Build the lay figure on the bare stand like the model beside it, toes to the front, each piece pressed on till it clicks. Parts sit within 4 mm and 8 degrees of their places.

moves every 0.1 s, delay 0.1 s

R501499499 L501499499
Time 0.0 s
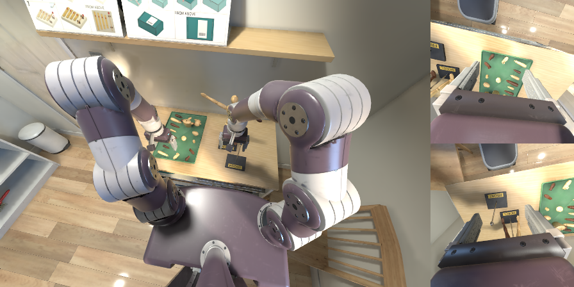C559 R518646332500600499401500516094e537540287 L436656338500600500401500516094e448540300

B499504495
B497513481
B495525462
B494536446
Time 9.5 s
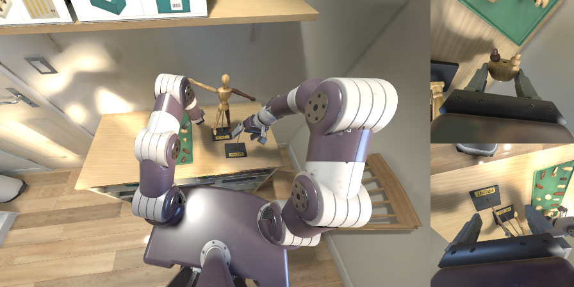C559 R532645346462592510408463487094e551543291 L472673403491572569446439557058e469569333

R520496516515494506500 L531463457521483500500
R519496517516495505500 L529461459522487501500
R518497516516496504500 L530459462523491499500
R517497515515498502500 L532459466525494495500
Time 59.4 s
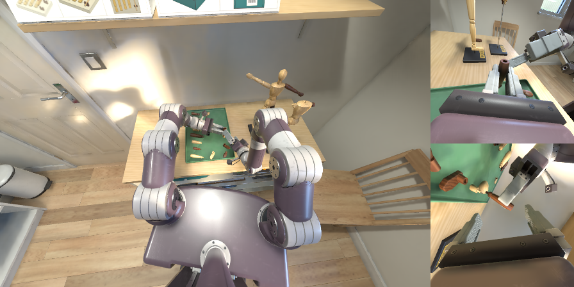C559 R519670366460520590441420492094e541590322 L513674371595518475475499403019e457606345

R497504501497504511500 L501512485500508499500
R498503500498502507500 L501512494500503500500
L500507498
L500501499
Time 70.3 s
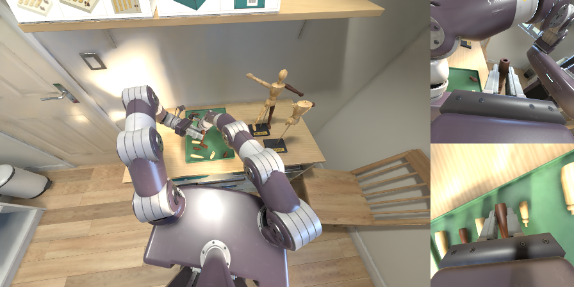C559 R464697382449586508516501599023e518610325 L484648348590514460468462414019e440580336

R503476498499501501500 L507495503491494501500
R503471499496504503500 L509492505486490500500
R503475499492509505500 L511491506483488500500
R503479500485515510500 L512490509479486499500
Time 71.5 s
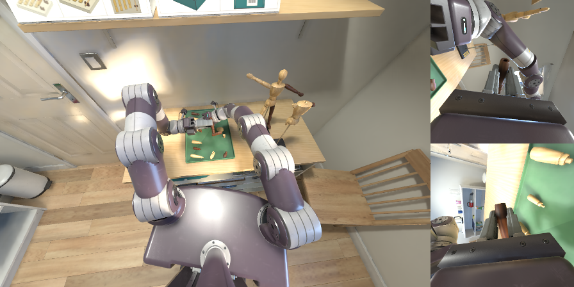C559 R468670386411546500544584533023e532605330 L495637360599491507493404475019e442577334

R511472508468516527500 L507491512473489492500
R513471508469514528500 L505493511476491492500
R515472509469512529500 L503494510479492492500
R516473509470510530500 L502495508482493493500
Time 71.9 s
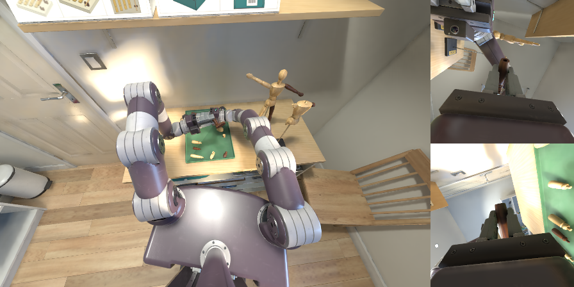C559 R472660390402516507515598489023e538610331 L497635365596486525484401507019e444575334

R517473509473508530500 L502497507485494494500
R517476507478506527500 L499499509490496496500
R516479506483504523500 L496502511494497498500
R513484504487502518500 L494504512497498499500
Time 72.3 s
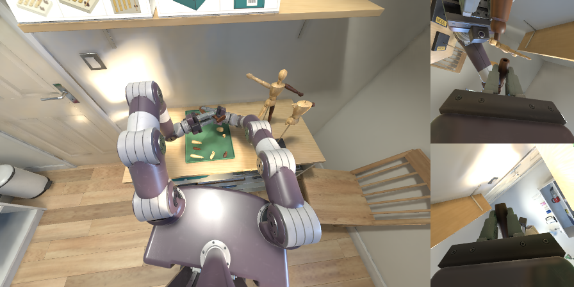C559 R479649395405477521469581450023e541616331 L497634370592485536474407527019e446574334

R509488503491501513500 L495504509
R505493501496500508500 L498501505500500500500
R502497499499500503500
L501499499
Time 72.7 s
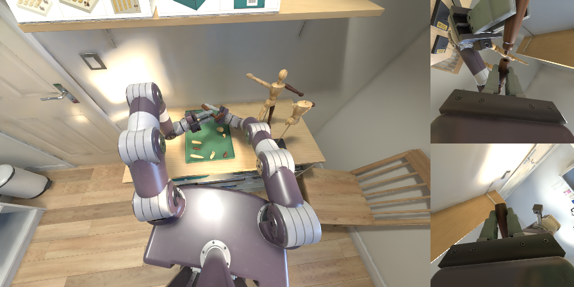C559 R483645396410464525456569442023e541619331 L496635374592485537473408529019e445576335

hold
hold
hold
L501501501501501500500
L500502503502502500500
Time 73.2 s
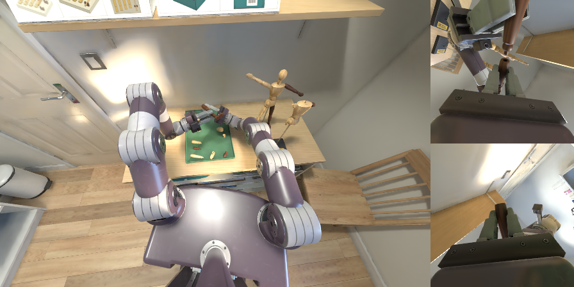C559 R483645396410465526456569442023e541619331 L496635374592485537473408529019e445577335

L500502504
L499501503
L499500502
R501498498 L499500502
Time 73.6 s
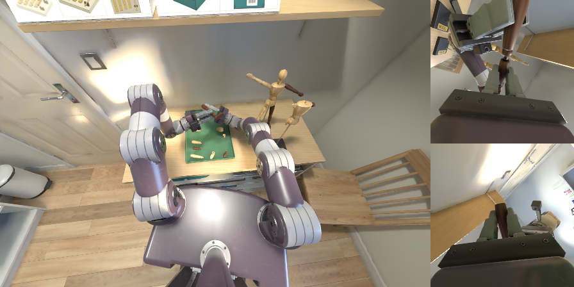C559 R483645396410465526456569442023e541619331 L495637376592484535474408528019e445579336

L499500503
L499501503
hold
hold
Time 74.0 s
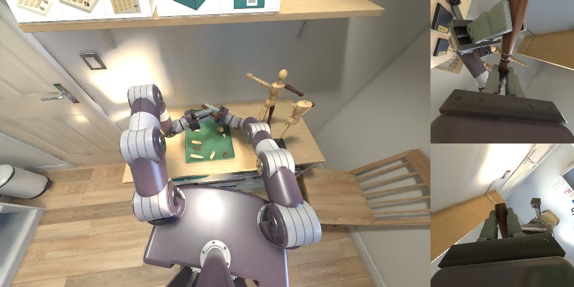C559 R483645396410465526456569442023e541618331 L495637377592484535474408528019e444579337

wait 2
L500499499
R502498497 L500500500
R504496495501499501500 L499502503500498501500
R505494493 L498503504
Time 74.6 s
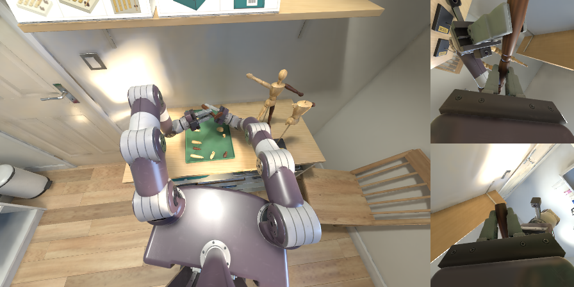C559 R483645396410465526456569442023e541618331 L494637377592484535474408528019e444580337

R506493492501498502500 L496504506499497501500
R507493491501497502500
L495503507499496501500
R504496495 L496500504
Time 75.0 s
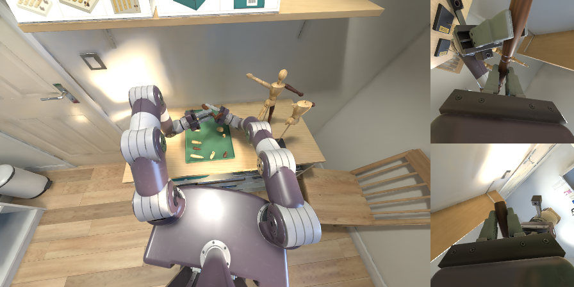C559 R483644395410465526457569442025e541617331 L495638378592485535474408528019e444580337

R500498499501499501500 L498498501500498501500
R500499500500500501500 L499497499
Le499499505
R501500499
